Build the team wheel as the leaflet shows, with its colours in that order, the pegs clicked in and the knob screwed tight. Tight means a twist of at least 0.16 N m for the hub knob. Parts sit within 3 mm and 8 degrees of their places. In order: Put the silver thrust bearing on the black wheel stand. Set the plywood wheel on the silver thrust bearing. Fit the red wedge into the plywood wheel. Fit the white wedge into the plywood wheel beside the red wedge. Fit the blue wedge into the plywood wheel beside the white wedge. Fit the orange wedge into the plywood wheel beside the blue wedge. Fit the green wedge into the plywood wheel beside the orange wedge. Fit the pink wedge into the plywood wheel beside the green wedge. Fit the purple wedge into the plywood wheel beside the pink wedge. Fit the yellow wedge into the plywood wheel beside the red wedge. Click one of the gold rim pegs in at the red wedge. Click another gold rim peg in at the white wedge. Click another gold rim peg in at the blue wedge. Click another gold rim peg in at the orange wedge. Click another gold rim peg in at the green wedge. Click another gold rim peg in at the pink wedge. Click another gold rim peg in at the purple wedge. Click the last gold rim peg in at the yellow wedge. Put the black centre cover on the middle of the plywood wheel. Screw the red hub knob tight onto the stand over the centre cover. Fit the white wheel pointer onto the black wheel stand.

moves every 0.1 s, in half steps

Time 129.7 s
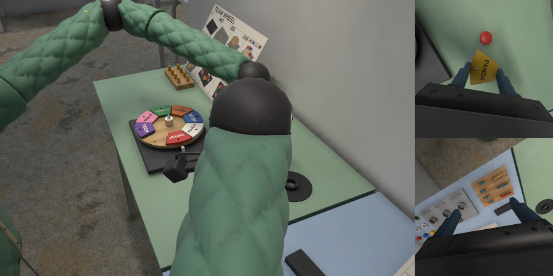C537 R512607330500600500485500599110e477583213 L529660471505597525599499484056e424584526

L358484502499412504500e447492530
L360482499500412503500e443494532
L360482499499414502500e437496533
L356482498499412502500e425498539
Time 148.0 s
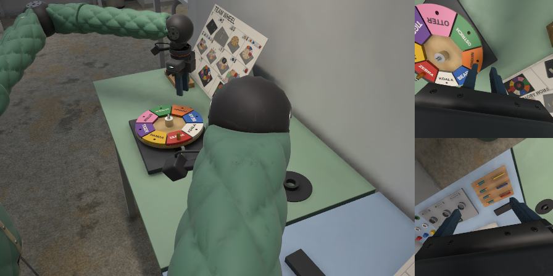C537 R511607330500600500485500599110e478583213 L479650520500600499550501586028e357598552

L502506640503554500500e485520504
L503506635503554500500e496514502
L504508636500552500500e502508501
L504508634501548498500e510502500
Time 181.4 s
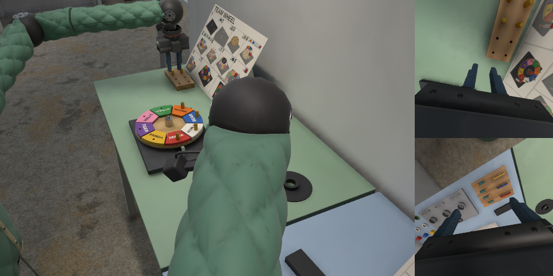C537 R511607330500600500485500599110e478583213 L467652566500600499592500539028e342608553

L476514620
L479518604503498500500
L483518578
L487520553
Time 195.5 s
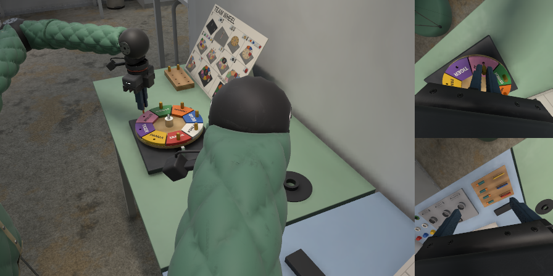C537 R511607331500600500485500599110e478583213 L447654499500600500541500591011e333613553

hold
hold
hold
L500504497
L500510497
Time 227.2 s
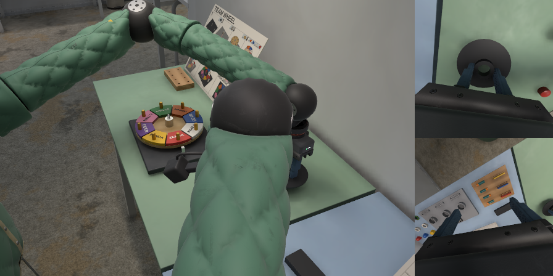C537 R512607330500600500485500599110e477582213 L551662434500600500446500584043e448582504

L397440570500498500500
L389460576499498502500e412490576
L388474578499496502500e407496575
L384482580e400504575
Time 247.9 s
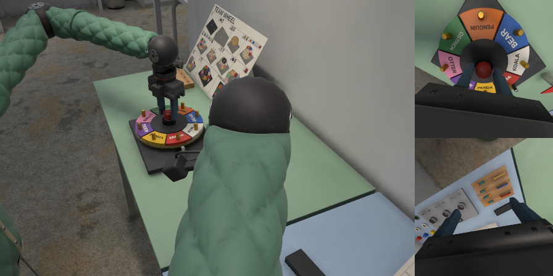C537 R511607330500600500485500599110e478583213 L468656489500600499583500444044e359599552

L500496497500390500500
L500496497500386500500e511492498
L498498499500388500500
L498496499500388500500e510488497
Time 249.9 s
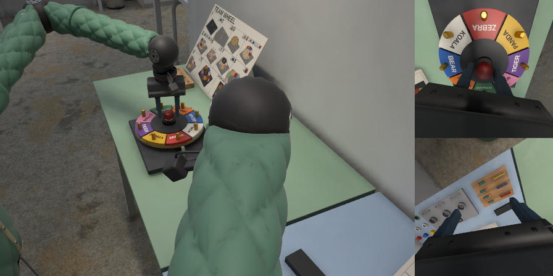C537 R511607330500600500485500599110e478583213 L469656489500600500401500483044e359595551

hold
hold
L498496499500500500479
hold
hold
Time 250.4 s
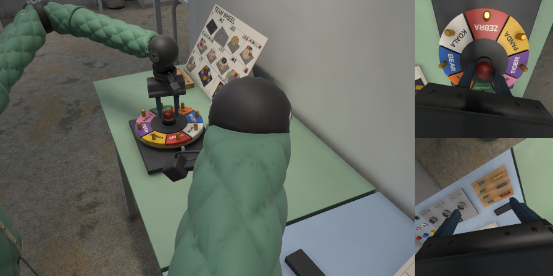C537 R511607330500600500485500599110e478583213 L468656489500600500402500481032e358595551

hold
hold
hold
L500498497501524498500
L500498497501568498500e511496498
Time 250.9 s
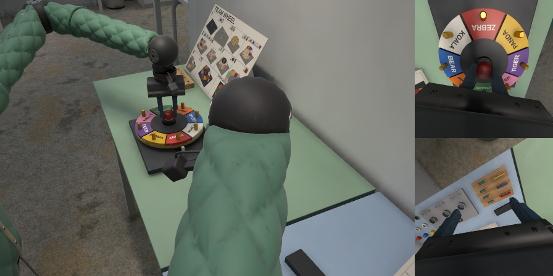C537 R511607330500600500485500599110e478583213 L468656489500600500400500493031e358595551

L500498497500600500500
L500498497500612500500e510500500
L500498497500612500500
L500498497500612500500e510500500
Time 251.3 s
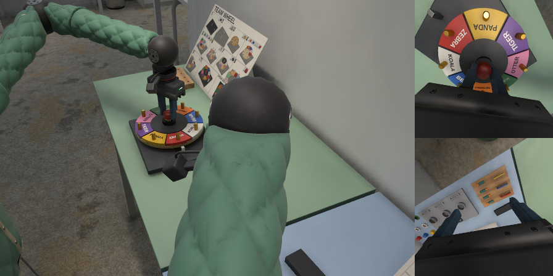C537 R511607331500600500485500599110e478583213 L468656489500600500424500565031e359596551

L500498497500616500500
L500498497500616500500e510500500
L500498497500614500500
L500498497500614500500e510500500
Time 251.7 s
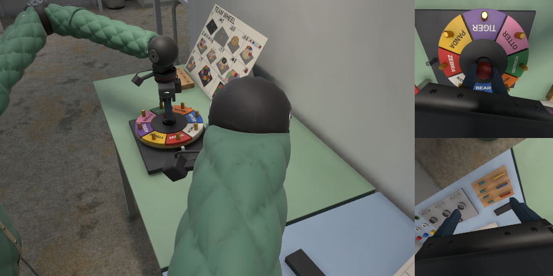C537 R511607331500600500485500599110e478583213 L468656489500600500494500600031e359597552

L500498497500614500500
L500498497500616500500e510500500
L500498497500614500500
L500498497500612500500e514500498
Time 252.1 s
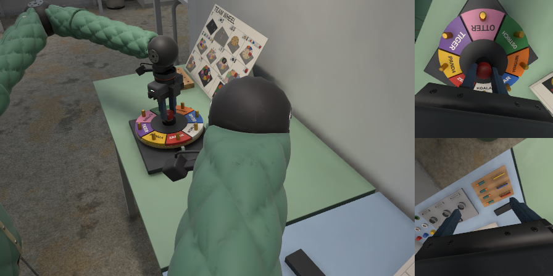C537 R511607331500600500485500599110e478583213 L468656489500600500569500572031e359598552

L500498497500612500500
L500498497500612500500e514500498
L500498497500612500500
L500498497500614500500e510502500
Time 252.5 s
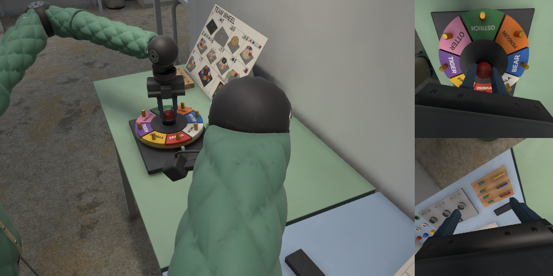C537 R511607331500600500485500599110e478583213 L468656489500600500600500501031e359599552

L500498497500614500500
L500498497500614500500e514500498
L500498497500616500500
L500498497500612500500e511498498
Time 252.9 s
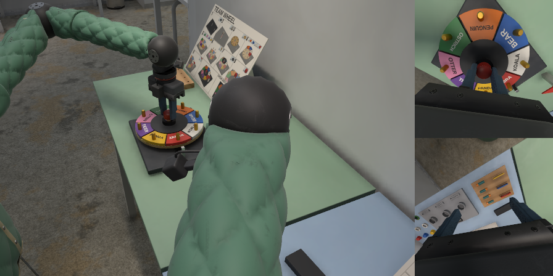C537 R511607331500600500485500599110e478583213 L469656489500600500570500429031e359600552

L500498497500612500500
L500498497500616500500
L500498497500612500500e510500500
L500498497500614500500
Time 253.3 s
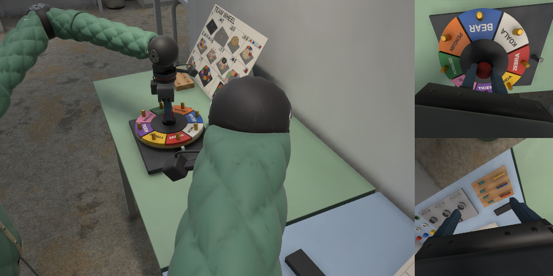C537 R511607331500600500485500599110e478583213 L469656489500600500497500400031e359600552

L500498497501588498500
L500498497501546498500
L500498497500514500500
hold
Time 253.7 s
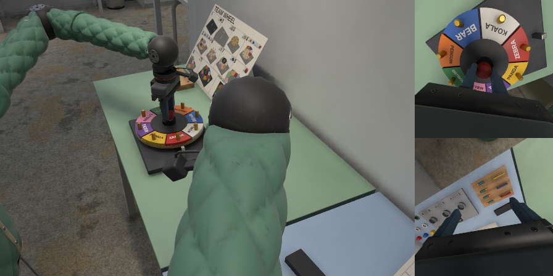C537 R511607331500600500485500599110e478583213 L469656489500600500467500406031e359601552

hold
L500498497500500500513
hold
hold
hold
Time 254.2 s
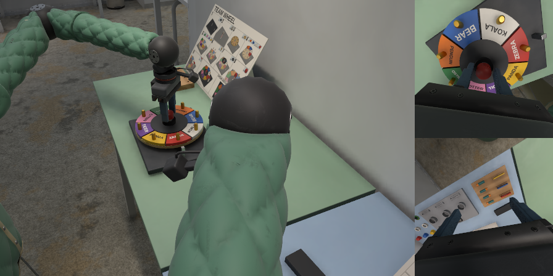C537 R512607330500600500485500599110e478583213 L469656489500600500467500406044e359601552

L497496498501476498500e510490497
L497496498501432498500
L498496499500398500500
L498498499500384500500e511496498
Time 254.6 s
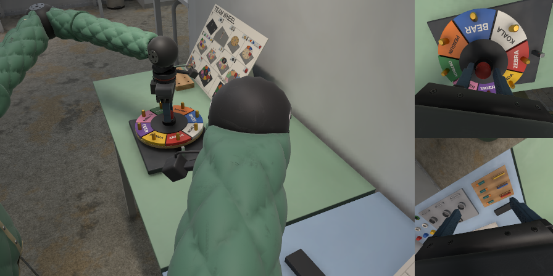C537 R511607330500600500485500599110e478583213 L469656489500600500508500400044e359601552

L498498499500384500500
L498496499500382500500e510488497
L498496499500382500500
L498496499500386500500
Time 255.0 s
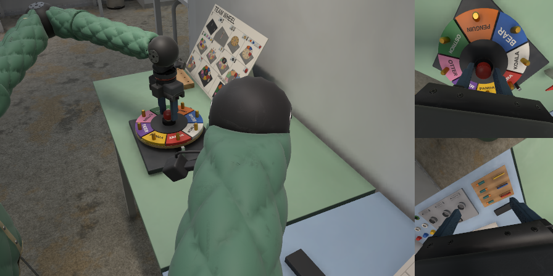C537 R511607330500600500485500599110e478583213 L469656489500600500578500438044e359599552

L498498499500382500500e508492499
L498498499500384500500
L500496497500384500500
L498496496500386500500e508492499
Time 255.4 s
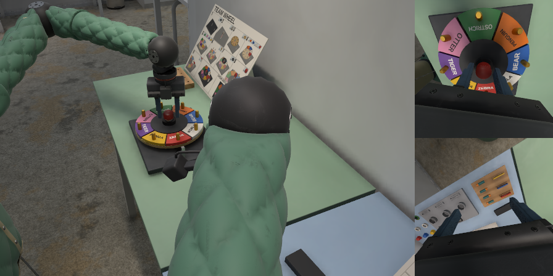C537 R511607330500600500485500599110e478583213 L469656489500600500599500516044e359599552

L498496499500382500500
L498496499500384500500e510490497
L498498499500384500500
L498496499500384500500e510488497
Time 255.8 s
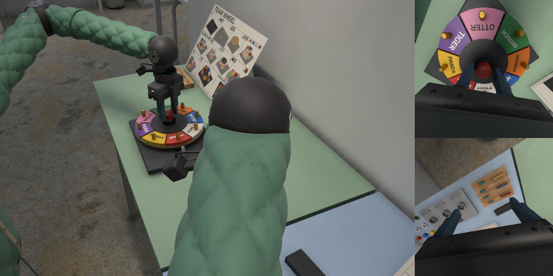C537 R511607330500600500485500599110e478583213 L469656489500600500554500584044e359598552

L498496499500386500500
L500496497500384500500
L498498496500386500500e511492498
L498498499500386500500
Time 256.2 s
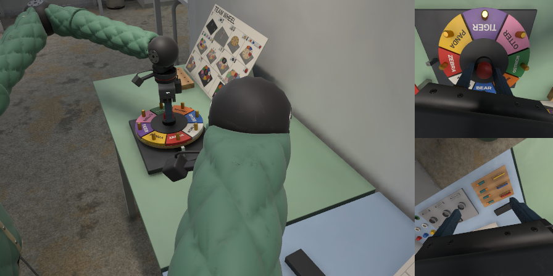C537 R511607330500600500485500599110e478583213 L469656489500600500475500597044e359597552

L498496499500384500500e510490497
L498496499500386500500
L498496499500384500500e510490497
L497498498500384500500
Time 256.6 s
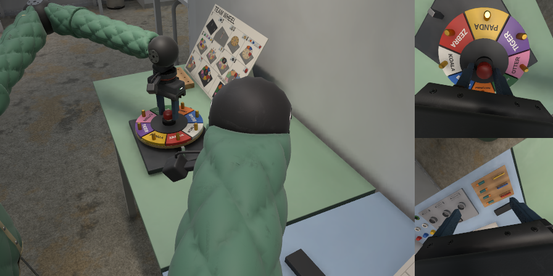C537 R511607330500600500485500599110e478583213 L469656489500600500412500547044e358596551

L497496498500408500500
L500496497500454500500
L500496497500486500500
L498498499
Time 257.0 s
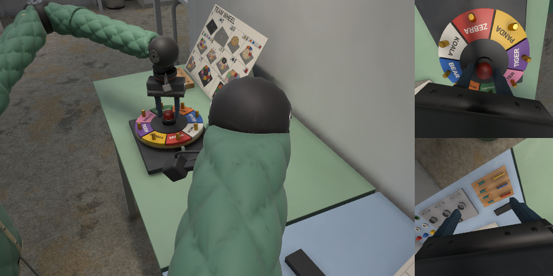C537 R511607330500600500485500599110e478583213 L469656489500600500400500507044e359595551

hold
L498498499500502500478
hold
hold
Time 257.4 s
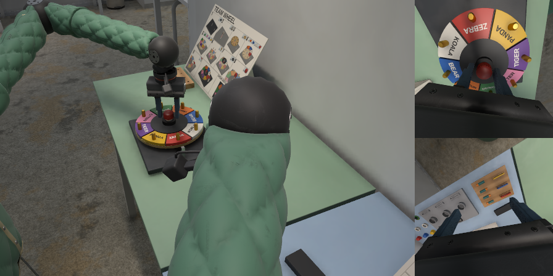C537 R511607330500600500485500599110e478583213 L469656489500600500400500508034e359596551

hold
hold
hold
L500496497501524498500e508492499
L500496497501568498500
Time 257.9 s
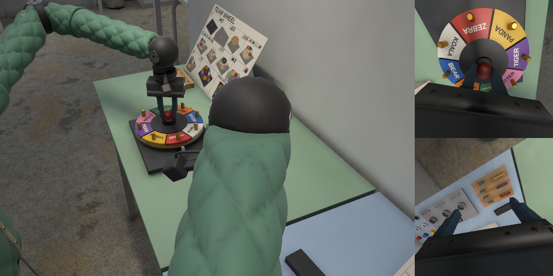C537 R511607331500600500485500599110e478583213 L468656489500600500401500513031e359595551

L500496497500602500500e510498500
L500496497498614499500
L500496497500618500500e510500500
L500496497500616500500
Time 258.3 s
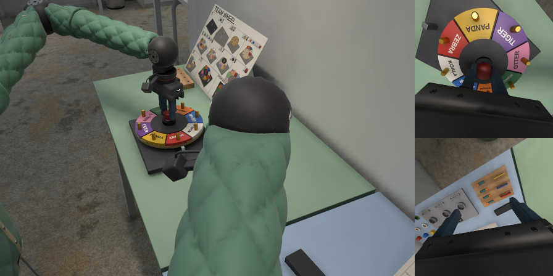C537 R511607331500600500485500599110e478583213 L468657489500600500437500578031e359596551

L500496497498618499500e508500499
L500496497500618500500
L500496497500616500500
L500496497498614499500e511500498
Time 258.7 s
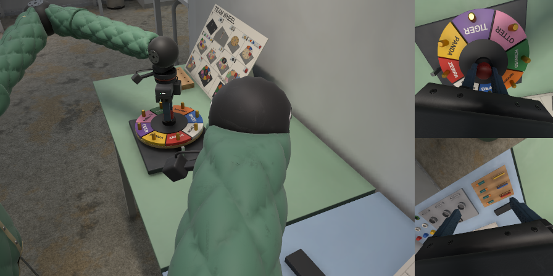C537 R511607331500600500485500599110e478583213 L468657489500600500516500599031e359598552

L500496497498616499500
L500496497500616500500
L500496497500616500500e510502500
L500496497500616500500
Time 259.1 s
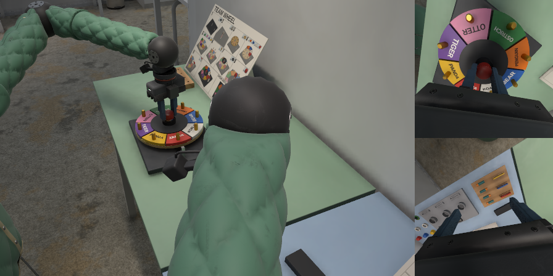C537 R511607331500600500485500599110e478583213 L468657489500600500584500554031e359598552

L500496497500614500500e510500500
L500496497500614500500
L500496497500616500500e510500500
L500496497500618500500
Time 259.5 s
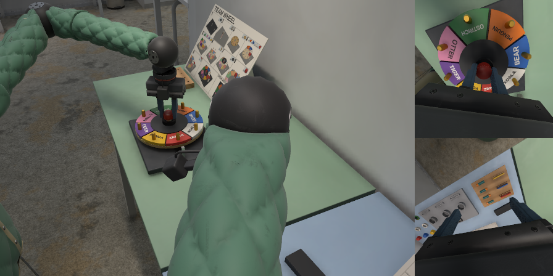C537 R511607331500600500485500599110e478583213 L468657490500600500597500474031e359599552

L500496497500614500500e510502500
L500496497500614500500
L500496497500614500500e511498498
L500496497500614500500
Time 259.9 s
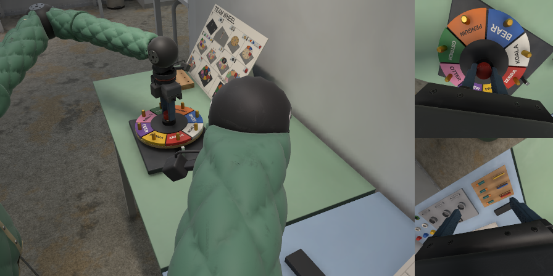C537 R511607331500600500485500599110e478583213 L469657489500600500547500412031e359600552

L500496497500614500500e511496498
L500496497500614500500
L500496497500592500500
L500496497500548500500
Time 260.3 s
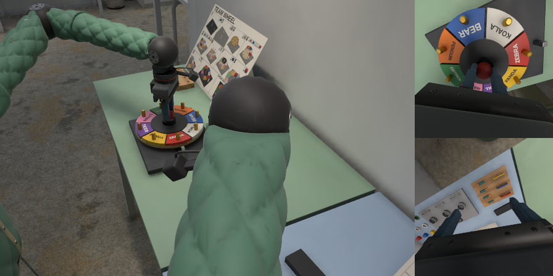C537 R511607331500600500485500599110e478583213 L469657489500600500473500404031e359601552

hold
hold
L500496497500500500513
hold
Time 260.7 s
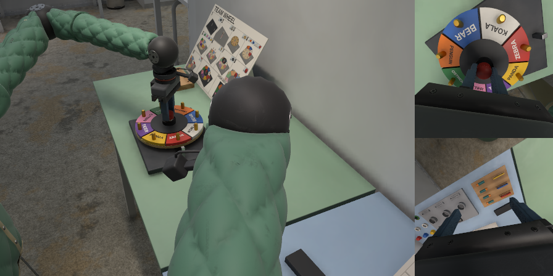C537 R511607331500600500485500599110e478583213 L469657489500600500467500406038e359601552

hold
hold
L496498499501492498500
L497498500501454498500
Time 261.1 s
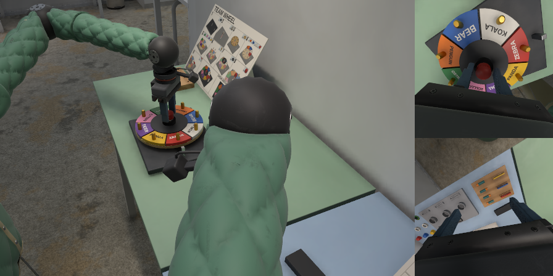C537 R511607330500600500485500599110e478583213 L469657489500600500468500405044e359601552

L498496499500414500500e512490497
L500496497500394500500
L500496497500390500500
L497498498500386500500e508494499
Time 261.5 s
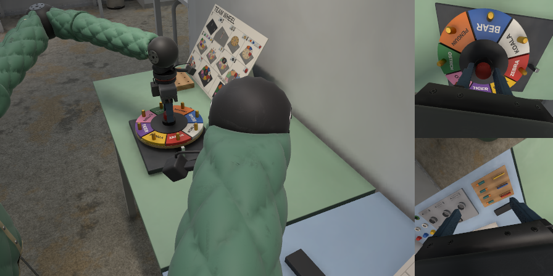C537 R511607330500600500485500599110e478583213 L469657489500600500535500406044e359601552

L498496499500386500500
L498496499500388500500e512490497
L498498499500386500500
L498496499500390500500e508492499
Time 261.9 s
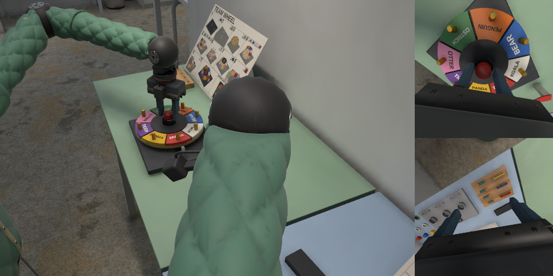C537 R511607330500600500485500599110e478583213 L469657489500600500592500462044e359599552

L498496499500388500500
L500496497500388500500e512488497
L500496497500388500500
L498496499500390500500
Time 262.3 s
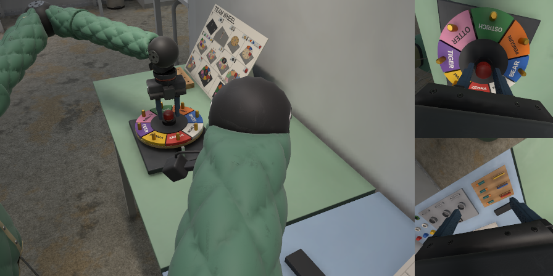C537 R511607330500600500485500599110e478583213 L469657489500600500592500540044e359598552

L497498498500388500500e508494499
L497498498500388500500
L498496499500388500500e508492499
L498496499500388500500
